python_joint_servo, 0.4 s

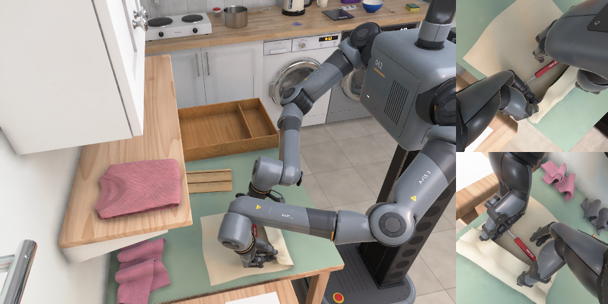R joints 51 9 -67 77 36 -82 70, 523 113 869, -37 -2 -93, 93 5 -37, 78, tips 17 -1 124, 28 94 125, 6 94 125, -13 41 67. L joints 39 31 -37 69 64 -103 22, 508 210 861, -85 -2 -53, -52 19 83, 0, tips 17 -38 123, 24 -51 125, 6 -49 125, -14 -42 56. Torso joints 736. Base. Camera 681 720 1699, -9 -76 -64, -99 16 -5
right.servo_j([0.898, 0.150, -1.167, 1.339, 0.627, -1.435, 1.222])
right.gripper.move(0.078)
right.move_thumb(0.017, -0.001, 0.124)
right.move_index(0.028, 0.094, 0.125)
right.move_middle(0.006, 0.094, 0.125)
right.move_ring(-0.013, 0.041, 0.067)
left.servo_j([0.682, 0.546, -0.641, 1.196, 1.121, -1.793, 0.382])
left.gripper.move(0.000)
left.move_thumb(0.017, -0.038, 0.123)
left.move_index(0.024, -0.051, 0.125)
left.move_middle(0.006, -0.049, 0.125)
left.move_ring(-0.014, -0.042, 0.056)
torso.move(0.736)
base.move(0.000, 0.000, 0.000)

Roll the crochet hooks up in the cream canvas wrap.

right.servo_j([0.890, 0.140, -1.179, 1.310, 0.619, -1.409, 1.218])
right.gripper.move(0.079)
right.move_index(0.028, 0.095, 0.125)
right.move_middle(0.006, 0.095, 0.125)
left.gripper.move(0.001)
left.move_thumb(0.020, -0.064, 0.112)
left.move_index(0.023, -0.035, 0.118)
left.move_middle(0.006, -0.037, 0.118)
left.move_ring(-0.013, -0.042, 0.057)
